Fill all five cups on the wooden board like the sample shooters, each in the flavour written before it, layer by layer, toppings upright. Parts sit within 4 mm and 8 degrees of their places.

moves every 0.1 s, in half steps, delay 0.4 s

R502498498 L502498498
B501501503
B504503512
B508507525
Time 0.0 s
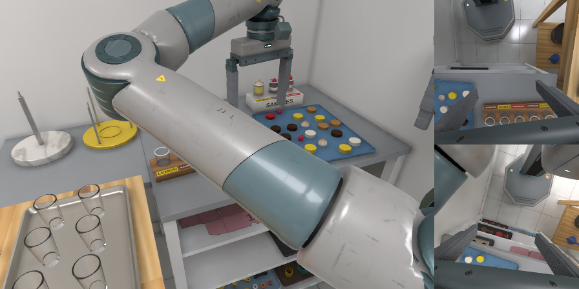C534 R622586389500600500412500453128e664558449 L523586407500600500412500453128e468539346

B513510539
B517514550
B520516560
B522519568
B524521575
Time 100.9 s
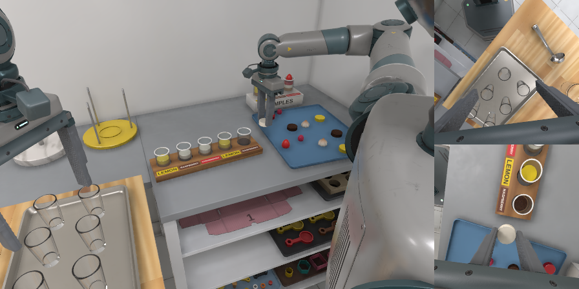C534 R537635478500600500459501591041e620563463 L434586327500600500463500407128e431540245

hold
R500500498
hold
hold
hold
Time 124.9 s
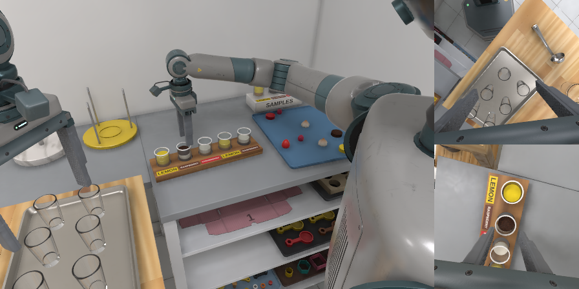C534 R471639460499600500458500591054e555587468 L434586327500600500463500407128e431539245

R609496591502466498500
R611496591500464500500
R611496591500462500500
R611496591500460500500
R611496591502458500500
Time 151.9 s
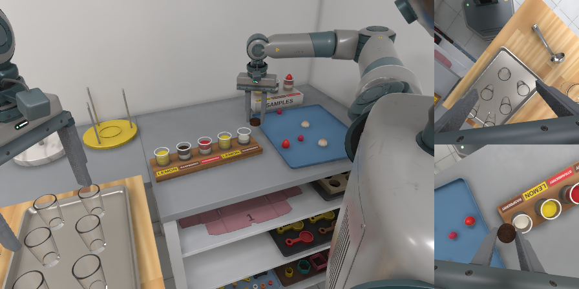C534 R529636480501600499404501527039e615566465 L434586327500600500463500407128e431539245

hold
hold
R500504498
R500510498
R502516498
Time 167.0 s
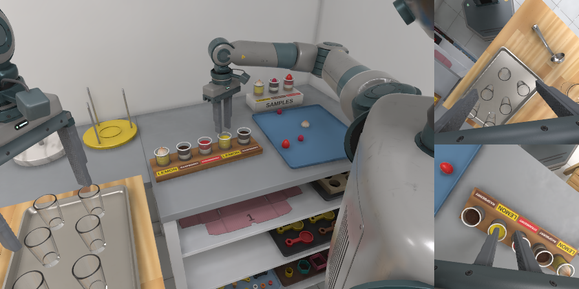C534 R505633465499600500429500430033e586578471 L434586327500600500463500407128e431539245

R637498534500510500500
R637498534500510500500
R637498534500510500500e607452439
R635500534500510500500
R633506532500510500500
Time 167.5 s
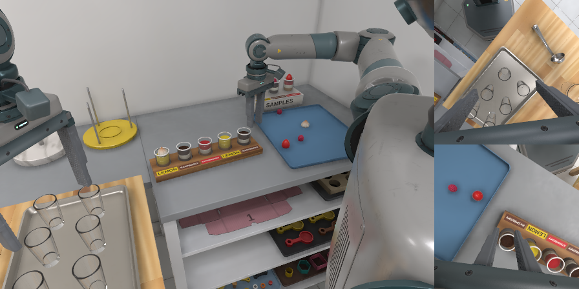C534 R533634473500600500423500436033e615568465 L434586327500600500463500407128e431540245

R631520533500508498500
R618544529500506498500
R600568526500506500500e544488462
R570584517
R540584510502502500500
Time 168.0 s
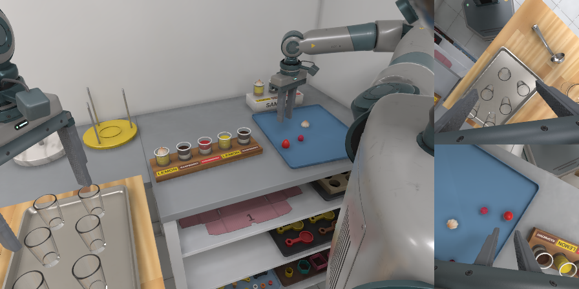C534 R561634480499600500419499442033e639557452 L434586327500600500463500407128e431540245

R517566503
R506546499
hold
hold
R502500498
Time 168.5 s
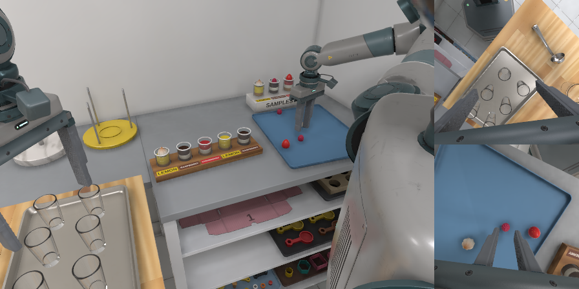C534 R577649485499600500417499444033e647553445 L434586327500600500463500407128e431540245

hold
hold
R502508498
R502518498
R502524498
R500522498
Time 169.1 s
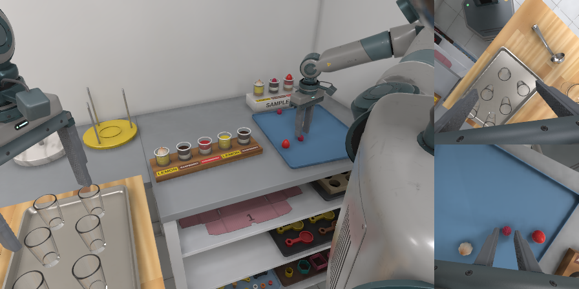C534 R577654485500600500417500444033e646554446 L434586327500600500463500407128e431540245

R500514498
hold
hold
R501498496500500500486
hold
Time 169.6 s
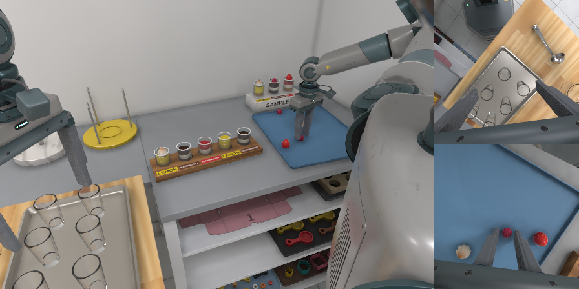C534 R578657485500600500417500444033e645554447 L434586327500600500463500407128e431540245

hold
hold
hold
hold
hold
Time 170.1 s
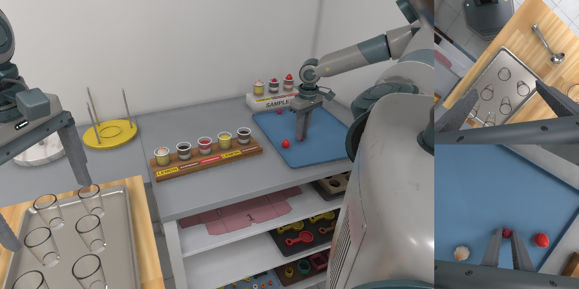C534 R577658485500600500417500444020e645555447 L434586327500600500463500407128e431540245

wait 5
R500482498
R500460498
R498424498e512492488
R491394495e516494485
R468380489
R440382482
R406408473
R381436467
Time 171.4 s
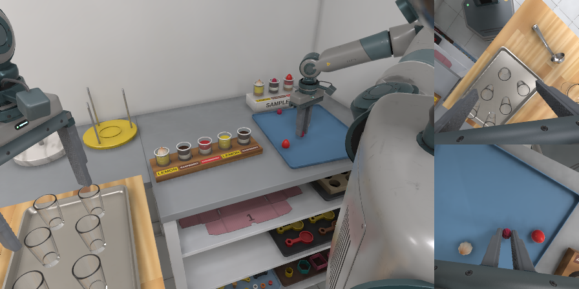C534 R577651485500600500417500444020e646554446 L434586327500600500463500407128e431540245

R366466464
R358484461
R357494459
R357496459
R357498459
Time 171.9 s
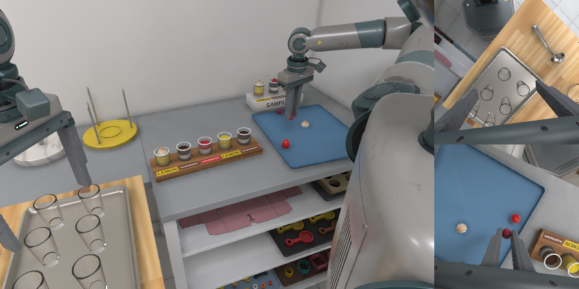C534 R561632481500600500417500444020e642554449 L434586327500600500463500407128e431540245

R357498459
R357498459
R358496461
R358498461e346550528
R357498459
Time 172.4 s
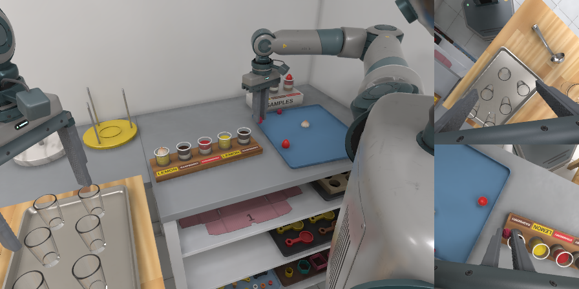C534 R532631473500600500417500444020e619565464 L434586327500600500463500407128e431539245

R357498459
R357496459
R360500461
R364506462
R381518465
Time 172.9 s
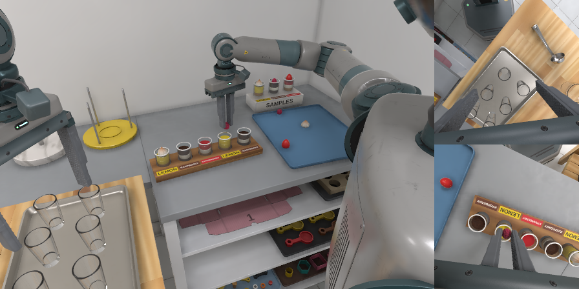C534 R502631465500600500417500444020e588577471 L434586327500600500463500407128e431539245

R402530472
R436534480
R467532487
R489520494
hold
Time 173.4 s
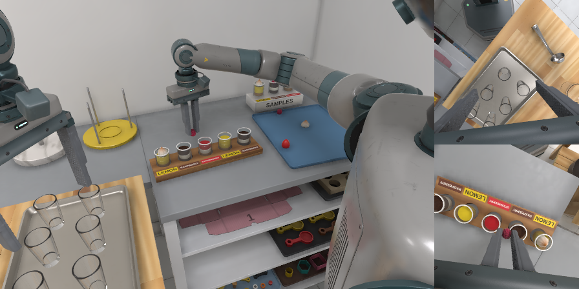C534 R473632458501600500417500444020e558583469 L434586327500600500463500407128e431539245

hold
hold
hold
R502502498
R502506500
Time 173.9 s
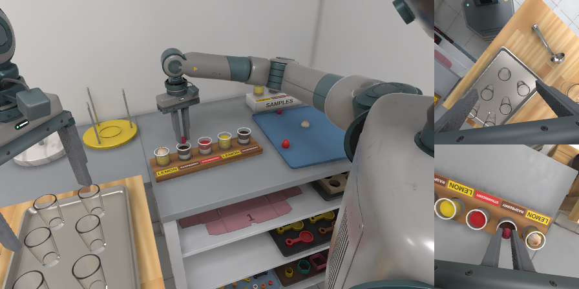C534 R467638456500600500417500444020e550586467 L434586327500600500463500407128e431539245

R502510500
R500512500
R500512498
R500512498
R501512496
R502512498
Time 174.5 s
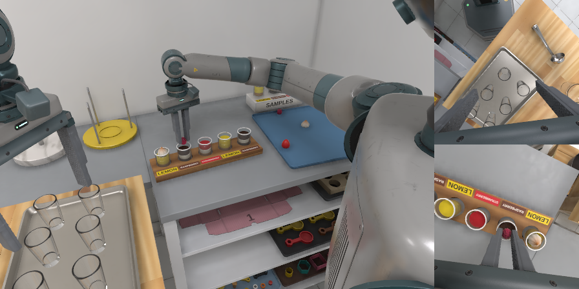C534 R467639456500600500417500444020e550587467 L434586327500600500463500407128e431539245

R502510498498500500500
R502510498
hold
hold
hold
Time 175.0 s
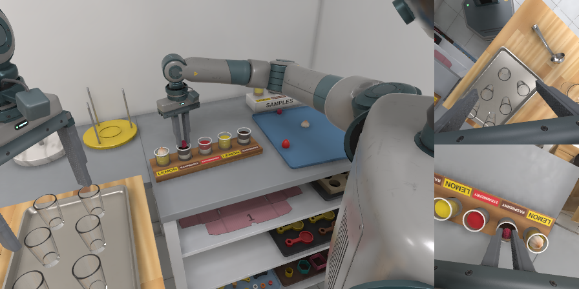C534 R467642456500600500417500444020e551588467 L434586327500600500463500407128e431539245

hold
hold
R502498498502500500513
hold
hold
hold
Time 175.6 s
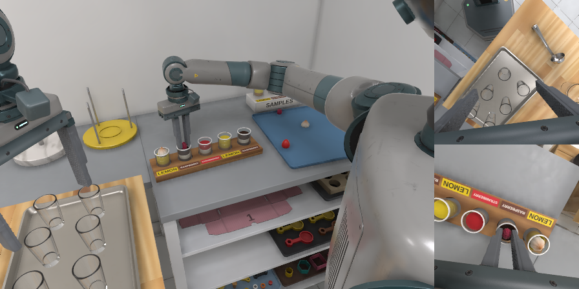C534 R467644456500600499417499444020e551589467 L434586327500600500463500407128e431539245

R502482498
R508466499
R537448504
R573442512500500500511
R611450520
R632466523
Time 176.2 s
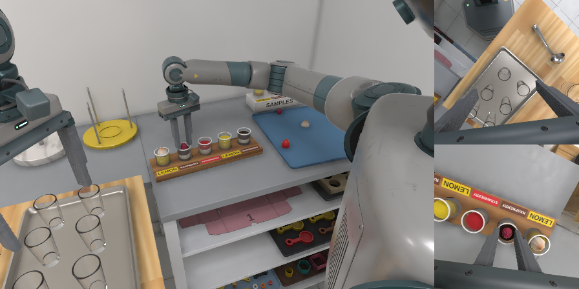C534 R467644456500600500417500444033e551588467 L434586327500600500463500407128e431539245

R644484525
R644492527
R646498524
R644496525
R646498524
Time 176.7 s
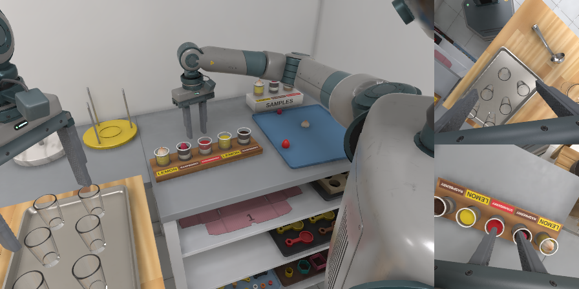C534 R482634459500600500417500444044e565583470 L434586327500600500463500407128e431539245

R646498524
R646498526
R646498524
R644500527e631436446
R642508525
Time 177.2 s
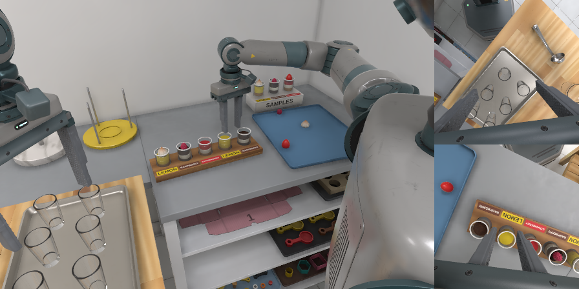C534 R512634465500600500417500444044e597575470 L434586327500600500463500407128e431539245

R636528524
R625552520
R596570514
R562578510
R531568505
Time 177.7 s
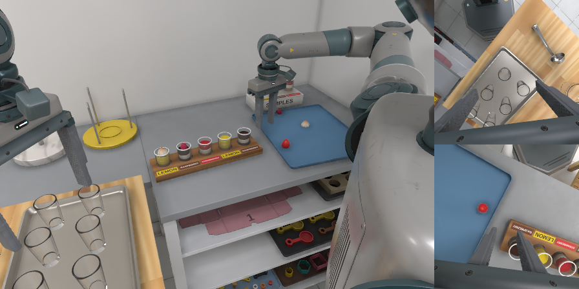C534 R542634472500600500417500444044e626561460 L434586327500600500463500407128e431539245

R514550500
R504526497
hold
R502500498
hold
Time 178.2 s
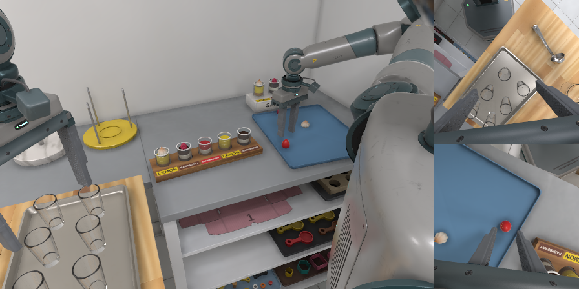C534 R560648475500600499417500444044e638554452 L434586327500600500463500407128e431539245

hold
hold
R502504498
R502514498
R502526498
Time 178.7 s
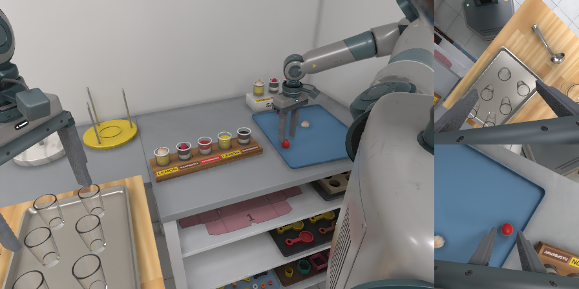C534 R561651475500600500417500444044e638555453 L434586327500600500463500407128e431539245

R500532498
R500530498
R500522498
hold
hold
hold
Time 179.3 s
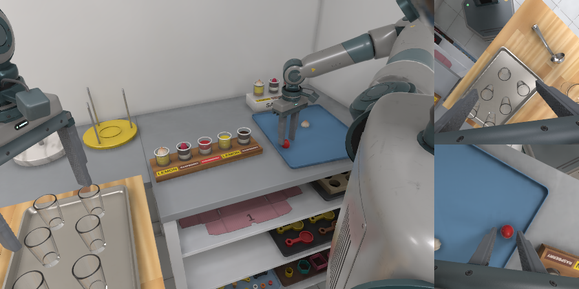C534 R561656475500600500417500444044e636555454 L434586327500600500463500407128e431539245

R502498498502500500485
hold
hold
hold
hold
hold
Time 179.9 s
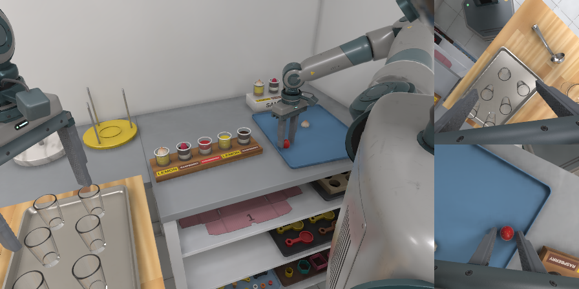C534 R561658475500600500417500444044e635556454 L434586327500600500463500407128e431539245

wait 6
R502482498
R502462498e513498492
R497424496e520494487
R489396496e514496489
R466380491e498504502
R439384488
R406408483
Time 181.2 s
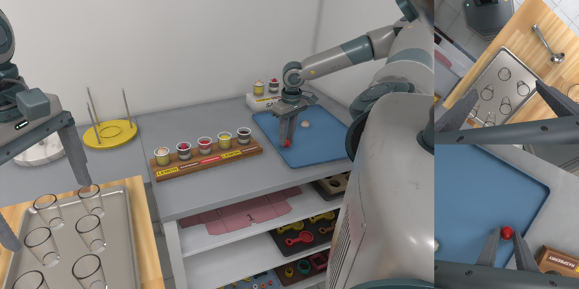C534 R561656475500600500417500444029e636555454 L434586327500600500463500407128e431539245

R379434482
R365464478
R356482477
R356494475
R354496476500500502500
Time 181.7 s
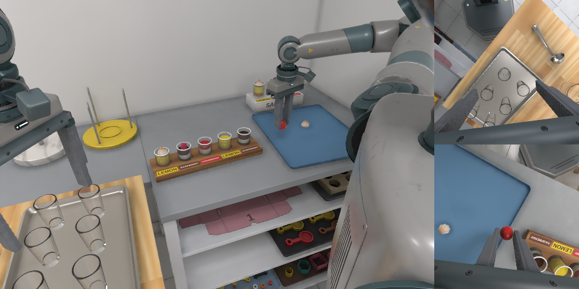C534 R552635474500600501417500444029e635557455 L434586327500600500463500407128e431540245

R354498476
R356498475
R356500475e343550518
R360504477e351540509
R377516478
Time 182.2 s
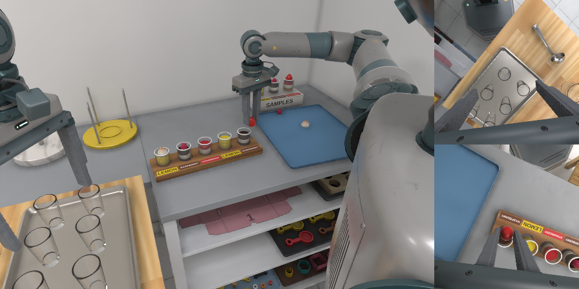C534 R523630470500600500417500444029e608570468 L434586327500600500463500407128e431539245

R400526482500500502500
R437532486
R466530493
R489520496
hold
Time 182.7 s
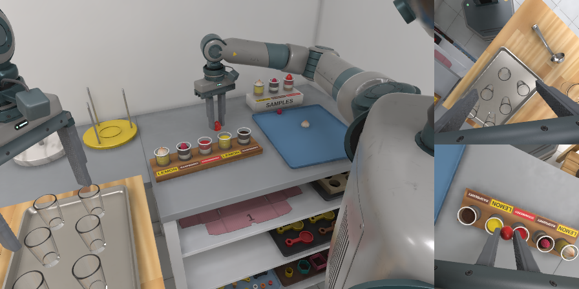C534 R494631465500600500417500444029e577581471 L434586327500600500463500407128e431539245

hold
hold
hold
R500500498
R500504498
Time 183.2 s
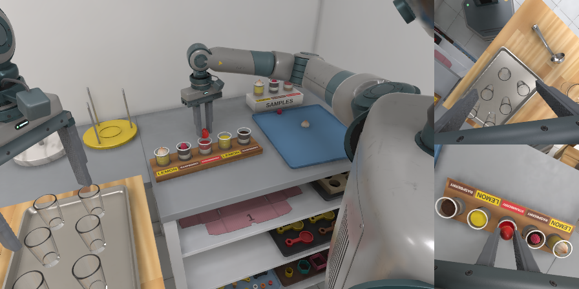C534 R485637464500600500417500444029e569584470 L434586327500600500463500407128e431539245

R500508498
R500510498
R500510498
R500510498
R502510498
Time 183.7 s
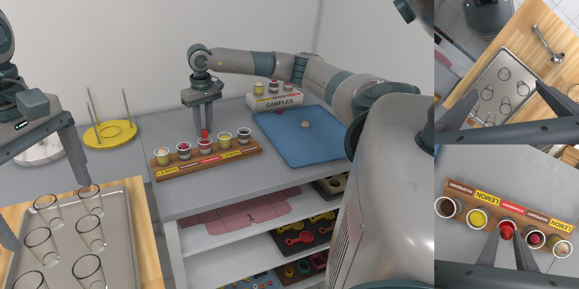C534 R485637464499600500417499444029e569584470 L434586327500600500463500407128e431539245

R502512498
R502512498
R502512498
R502512498
R502510498
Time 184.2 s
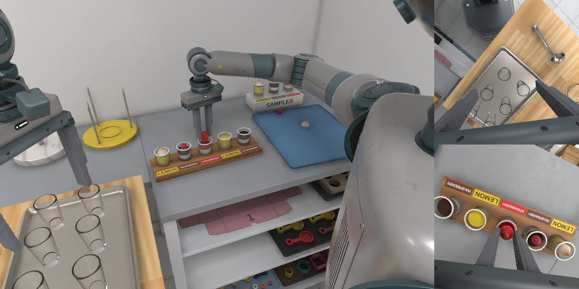C534 R485640464500600500417499444029e569585470 L434586327500600500463500407128e431539245

R502508498
R502502498502500500500
hold
hold
hold
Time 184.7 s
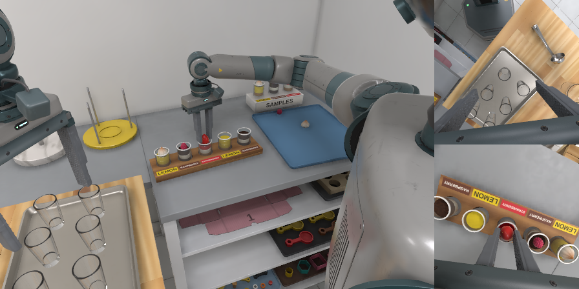C534 R485643464500600500417499444029e570586470 L434586327500600500463500407128e431539245

R499498496500500500515
hold
hold
R502496498
hold
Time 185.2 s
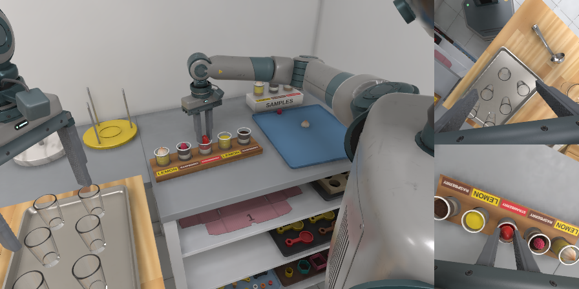C534 R485644464500600501417500444029e570587470 L434586327500600500463500407128e431539245

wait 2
R502482498
R508468501
R533450513
R563442526
R596450541498506498500
R616464550496510499500
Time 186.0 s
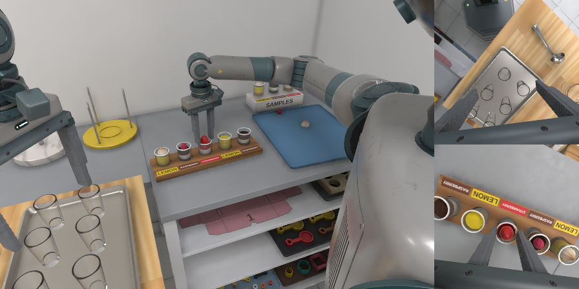C534 R485644464500600500417500444044e569586470 L434586327500600500463500407128e431539245

R627482556494516499500
R629492557494518499500
R629496557493522497500
R631496555493524497500
R631496555491526497500
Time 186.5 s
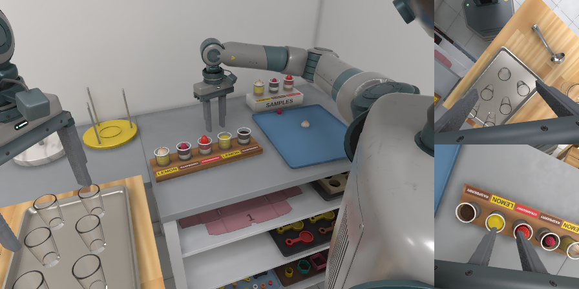C534 R498634470500600500416500446044e582580471 L434586327500600500463500407128e431539245

R631496557491526497500
R631496557491528497500
R629496557491528497500
R629496557491530497500e572466468
R629498557491528497500e560468470
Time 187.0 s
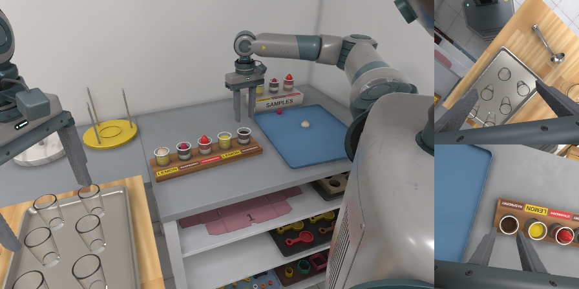C534 R524633482501600494409498459044e607571468 L434586327500600500463500407128e431539244

R629498557491528497500e554476471
R631498557491528495500e546474472
R631502557491528497500
R629510556493526497500
R620532553493526497500
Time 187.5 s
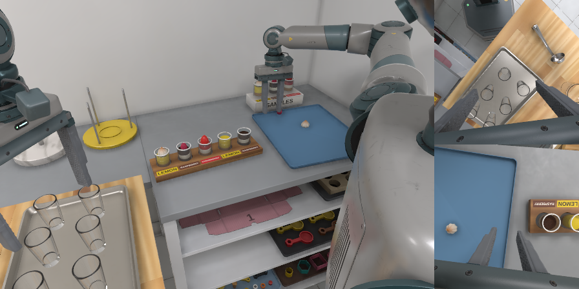C534 R551633495500599487402497479044e625562461 L434586327500600500463500407128e431540244

R607554545493524497500
R581572533495522497500
R552578522495518497500
R526564510497512496500
R512544502498508498500
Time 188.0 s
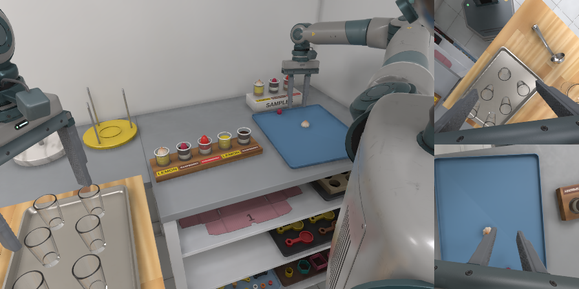C534 R578635508498598481400498499044e633557456 L434586327500600500463500407128e431540245

R504522499
R502508498
hold
hold
R499508494502500500500
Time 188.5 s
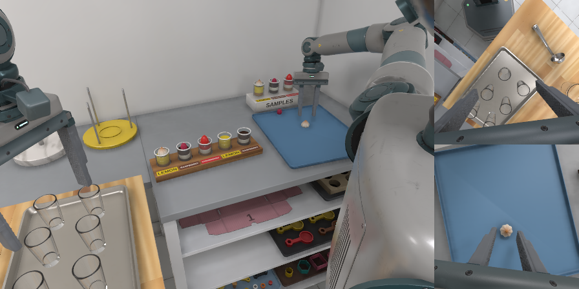C534 R589650513498597477401500511044e631559457 L434586327500600500463500407128e431540244

R497518494
R499532492
R499540496
R501536496
R502526498
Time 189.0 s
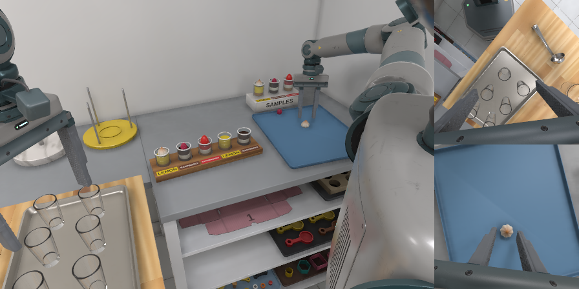C534 R589652513498597477401500512044e631559457 L434586327500600500463500407128e431540244

R502514498
hold
hold
R500498498500500500488
hold
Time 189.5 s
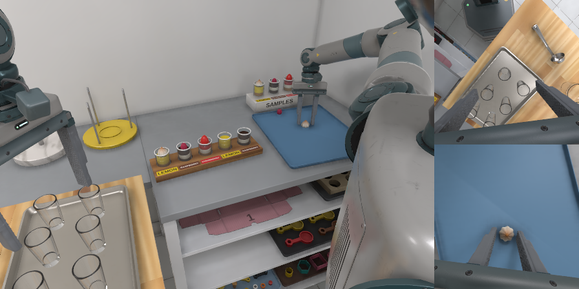C534 R588659512498597478401500512044e629560458 L434586327500600500463500407128e431540244

hold
hold
hold
hold
R501482496
R501464496
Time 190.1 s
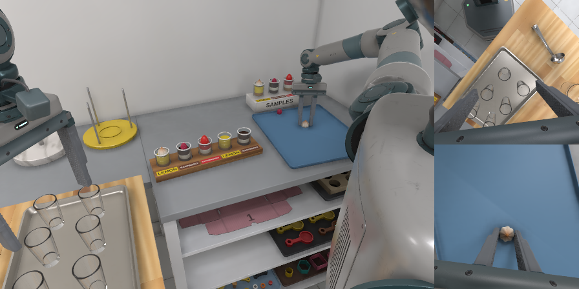C534 R588660512498597478401500512033e629561459 L434586327500600500463500407128e431540244

R499428496e516488489
R493402495502502500500e520484487
R477384486504502499500e524482484
R453384473504504499500
R424402460506506499500
R402428449506508499500
R385458442508508499500
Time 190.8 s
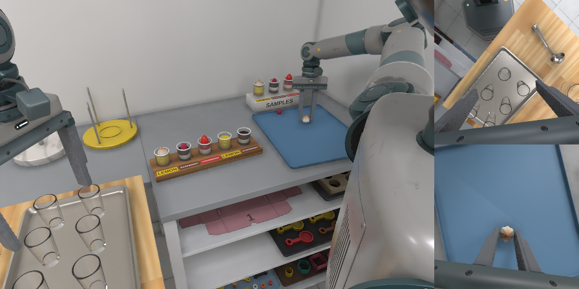C534 R588651512498598478401500512033e632559457 L434586327500600500463500407128e431539244

R378478439508510499500
R374492438508510499500
R374496436508510499500
R374498436508510499500
R374498436508510499500
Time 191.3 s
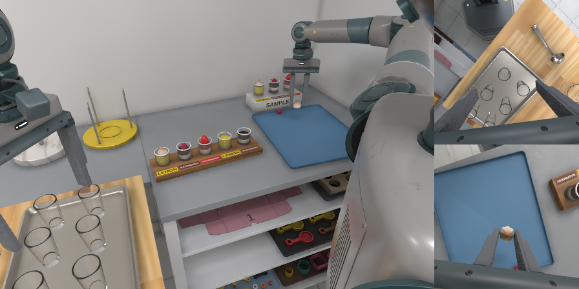C534 R573632504498598483401501516033e633556455 L434586327500600500463500407128e431540245

R374498436510512500500
R374498436510510500500
R374498436510510500500
R374498438508510499500
R376502438508510499500
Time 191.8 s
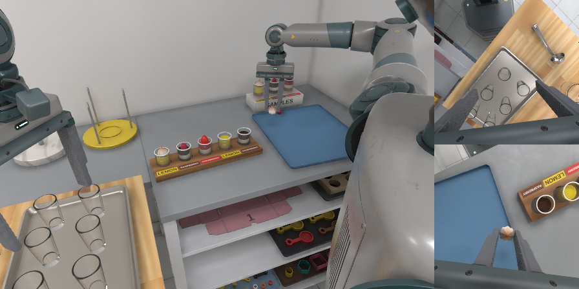C534 R546632492499599489403501523033e624561461 L434586327500600500463500407128e431539245

R378508439508510499500e381556526
R396520446508508499500
R418528457506506499500
R449532472504504499500
R473530484502504502500
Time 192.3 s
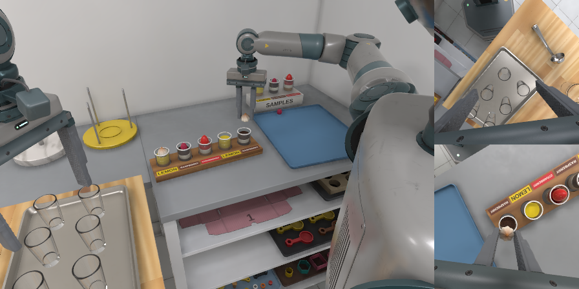C534 R520632479499600496405501531033e604573468 L434586327500600500463500407128e431539245

R490520491502502502500
hold
hold
hold
hold
